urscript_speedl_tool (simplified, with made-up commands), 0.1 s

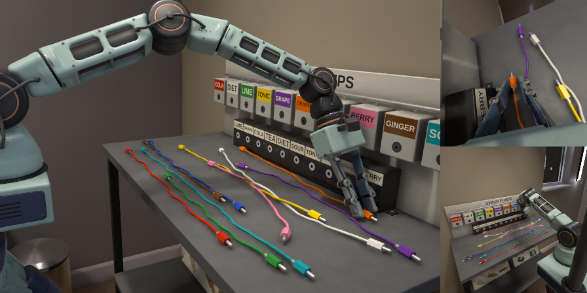R 313 334 752, 33 86 -38, -87 12 -48, 27. Base. Camera 1221, 1 27 96, 100 -2 0

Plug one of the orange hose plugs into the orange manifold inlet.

speedl(in_tool([-0.005, 0.032, 0.000, -0.35, -0.02, -0.20]), a=5)
rq_move(205)
set_base([0.000, 0.000, 0.00])
